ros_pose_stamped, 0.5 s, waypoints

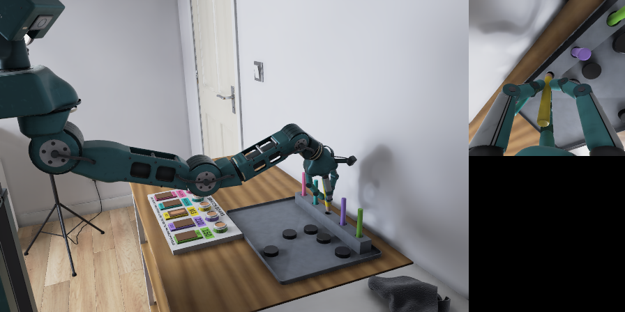R 780 2 104, 25 6 -97, -94 -24 -26, 8, tips 0 -12 152, 12 7 152, -10 6 152. Base. Camera 170 -941 618, 31 89 -32, 94 -34 -6
pose: {position: {x: 0.7801, y: 0.0021, z: 0.1038}, orientation: {x: -0.783, y: 0.608, z: -0.081, w: 0.104}}
gripper: {position: 0.0081}
thumb: {thumb_x: 0.0000, thumb_y: -0.0121, thumb_z: 0.1522}
index: {index_x: 0.0119, index_y: 0.0068, index_z: 0.1518}
middle: {middle_x: -0.0098, middle_y: 0.0056, middle_z: 0.1524}
base: {forward: 0.0000, left: 0.0000, turn_left: 0.000}

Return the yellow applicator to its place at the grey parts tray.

pose: {position: {x: 0.7841, y: 0.0031, z: 0.0845}, orientation: {x: -0.783, y: 0.608, z: -0.080, w: 0.104}}
gripper: {position: 0.0000}
thumb: {thumb_x: 0.0000, thumb_y: -0.0061, thumb_z: 0.1492}
index: {index_x: 0.0030, index_y: 0.0019, index_z: 0.1470}
middle: {middle_x: -0.0009, middle_y: 0.0007, middle_z: 0.1475}
base: {forward: 0.0001, left: 0.0000, turn_left: 0.000}
